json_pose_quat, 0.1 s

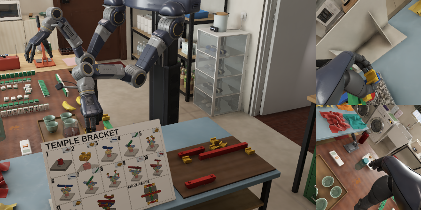R 521 -281 318, 0 0 -100, 100 0 0, 96, tips 15 -12 123, 21 106 124, 4 106 125, -13 107 122, -28 104 102. L 651 279 170, 0 0 -100, -41 -91 0, 31, tips 15 -24 124, 24 -70 125, 6 -70 125, -10 -43 56, -22 -42 51. Base. Camera 1340 1281 837, -67 -61 -42, -68 73 1
{"right": {"position": [0.521, -0.281, 0.318], "rotation": [0.001, -0.707, -0.707, 0.000], "gripper": 0.096, "thumb": [0.015, -0.012, 0.123], "index": [0.021, 0.106, 0.124], "middle": [0.004, 0.106, 0.125], "ring": [-0.013, 0.107, 0.122], "little": [-0.028, 0.104, 0.102]}, "left": {"position": [0.651, 0.279, 0.170], "rotation": [0.001, 0.978, -0.208, -0.002], "gripper": 0.031, "thumb": [0.015, -0.024, 0.124], "index": [0.024, -0.070, 0.125], "middle": [0.006, -0.070, 0.125], "ring": [-0.010, -0.043, 0.056], "little": [-0.022, -0.042, 0.051]}, "base": [0.000, 0.000, 0.000]}

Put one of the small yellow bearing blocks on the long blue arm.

{"left": {"gripper": 0.039, "thumb": [0.015, -0.020, 0.124], "index": [0.024, -0.074, 0.125], "middle": [0.006, -0.074, 0.125], "ring": [-0.010, -0.040, 0.059], "little": [-0.021, -0.040, 0.056]}}
